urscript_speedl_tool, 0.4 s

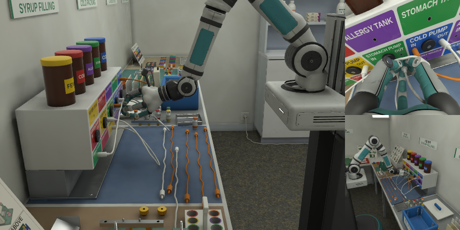R -187 392 1225, -93 34 10, 36 89 29, 9, tips 0 -6 143, 9 -2 144, 11 11 147, -9 13 147, -10 -1 145. Base. Camera 1375, -1 33 94, 100 2 0

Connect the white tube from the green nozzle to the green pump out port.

speedl(in_tool([-0.025, -0.018, -0.093, -0.49, -0.23, 0.00]), a=5)
rq_move(219)
set_thumb([0.000, 0.000, 0.000])
set_index([0.000, 0.000, 0.000])
set_middle([0.000, 0.000, 0.000])
set_ring([0.000, 0.000, 0.000])
set_little([0.000, 0.000, 0.000])
set_base([-0.003, 0.000, -0.001])
